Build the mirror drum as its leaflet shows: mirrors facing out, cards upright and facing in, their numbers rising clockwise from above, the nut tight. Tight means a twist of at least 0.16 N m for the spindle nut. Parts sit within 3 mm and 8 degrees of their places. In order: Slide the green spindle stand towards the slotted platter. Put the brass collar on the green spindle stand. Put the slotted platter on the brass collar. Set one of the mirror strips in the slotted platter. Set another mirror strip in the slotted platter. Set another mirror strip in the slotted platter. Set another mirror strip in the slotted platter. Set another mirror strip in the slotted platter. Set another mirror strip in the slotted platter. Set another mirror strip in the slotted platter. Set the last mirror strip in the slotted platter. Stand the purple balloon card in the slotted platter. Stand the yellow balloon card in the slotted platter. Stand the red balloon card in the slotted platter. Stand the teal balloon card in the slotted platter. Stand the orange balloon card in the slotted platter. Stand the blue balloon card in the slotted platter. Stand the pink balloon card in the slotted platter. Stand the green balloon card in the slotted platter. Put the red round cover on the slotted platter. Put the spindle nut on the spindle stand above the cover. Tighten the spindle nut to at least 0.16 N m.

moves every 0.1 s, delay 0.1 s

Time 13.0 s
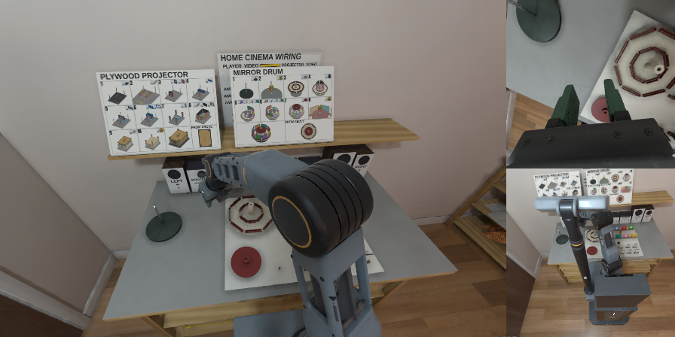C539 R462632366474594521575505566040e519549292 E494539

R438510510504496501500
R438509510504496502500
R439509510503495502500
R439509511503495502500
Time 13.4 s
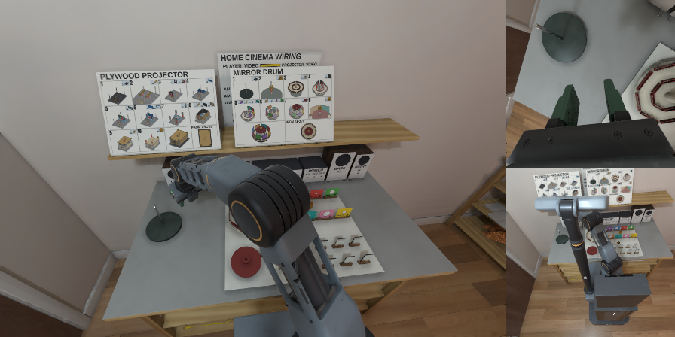C539 R433636370471593524570503572040e501563302 E494539

R440510511504495501500
R445512509504496501500
R454514508503497502500
R468515506502498501500
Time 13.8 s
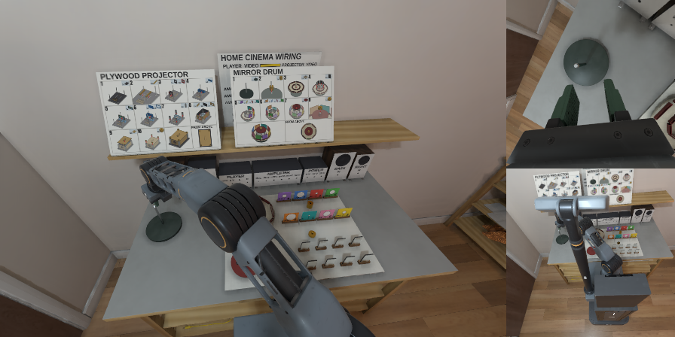C539 R411640374469592526565501576040e490577306 E494539

R483514504502498501500
R493508502501499501500
R498502501
hold
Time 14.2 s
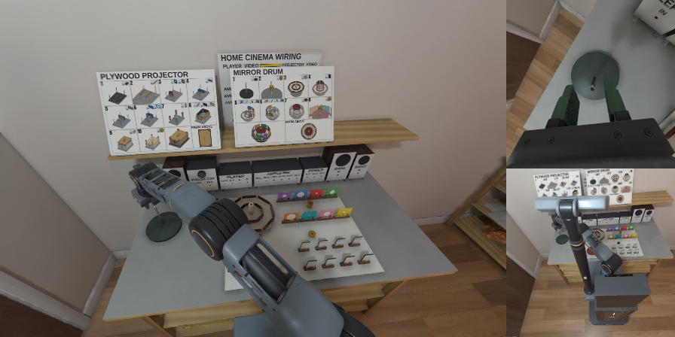C539 R402645375467591527563500578040e483589309 E494539

hold
R500509501500500500482
R499519502
R498528503
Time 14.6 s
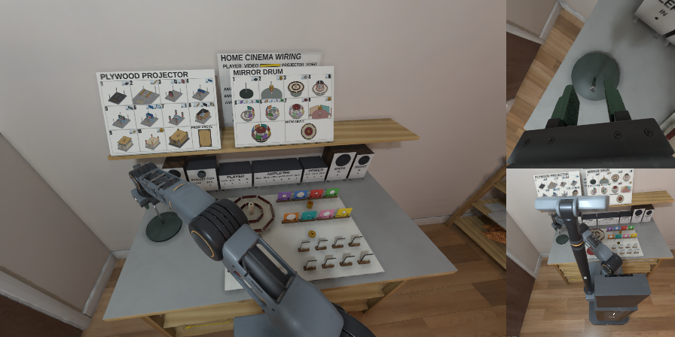C539 R401646375467591527563500577040e483589309 E494539

R497530503
R498528502
R499521501
R500511501
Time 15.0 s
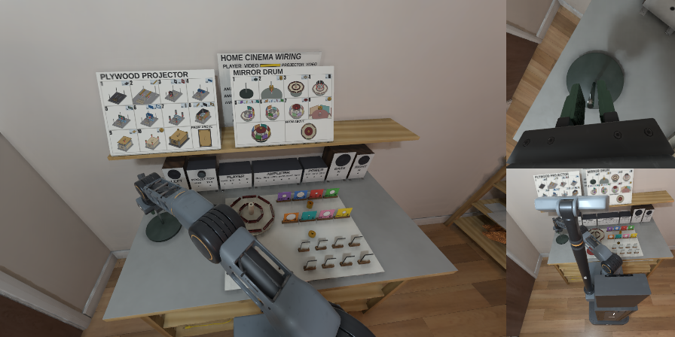C539 R401659376468591527563500577022e481596310 E494539

R500504500
hold
R500500500500500500478
R500500500
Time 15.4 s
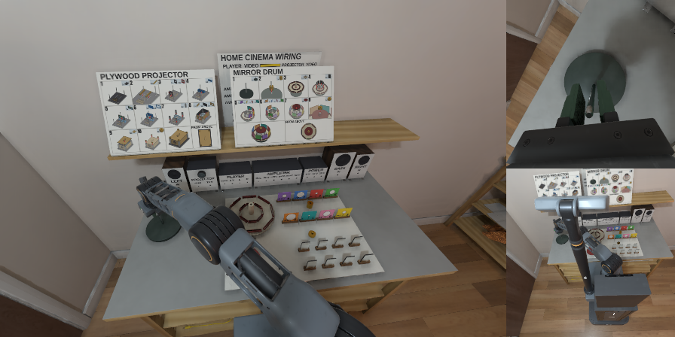C539 R400662377467591527563500577022e481597311 E494539

hold
hold
hold
hold
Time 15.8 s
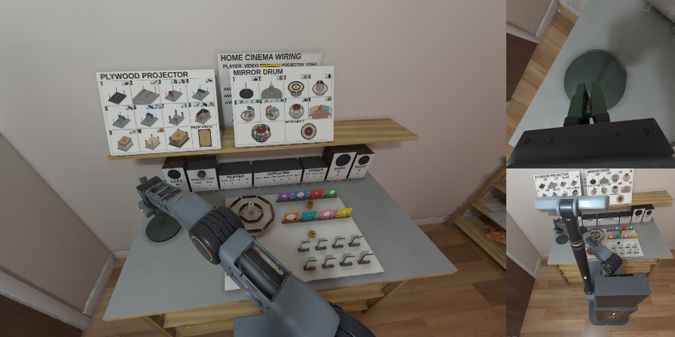C539 R400662377467591527563500577008e481597311 E494539

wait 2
R500495500
R501491499
R508489495
R517487489
R526487483
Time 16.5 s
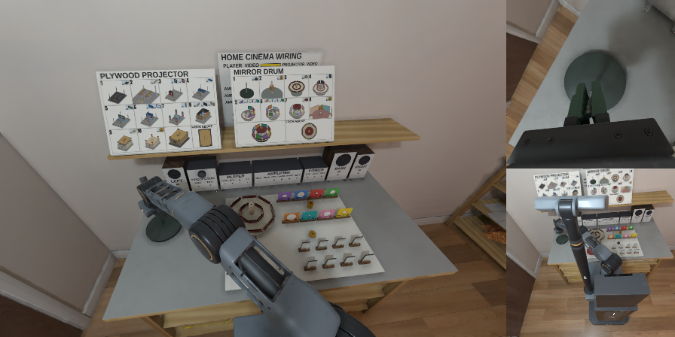C539 R402661376467591527563500577008e482594310 E494539

R529487482
R529489481
R530487480
R531487480
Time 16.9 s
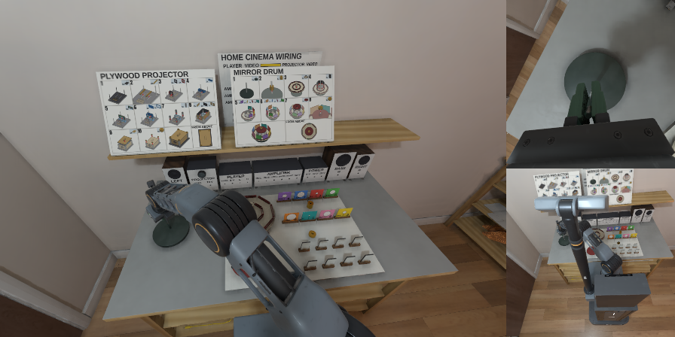C539 R414660367467591527563500577008e490575304 E494539

R531489481
R530493481
R530493481
R530492481
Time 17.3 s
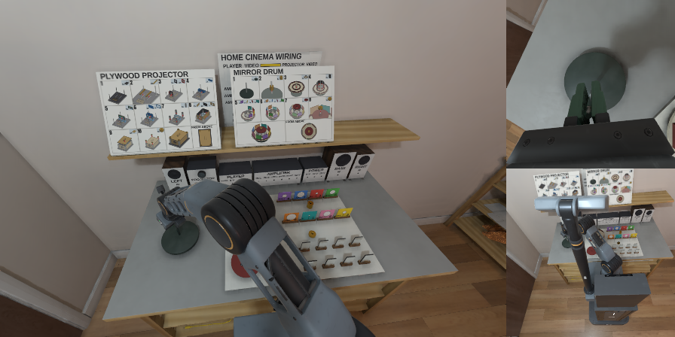C539 R427659359467591527563500577008e498564299 E494539

R530493481
R529494481
R529494481
R525496484
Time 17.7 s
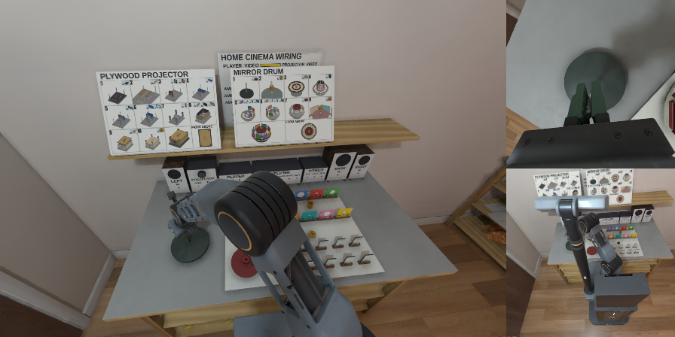C539 R439659352467591527564500577008e505557294 E494539

R519498488
R510501493
R504502497
R502503499
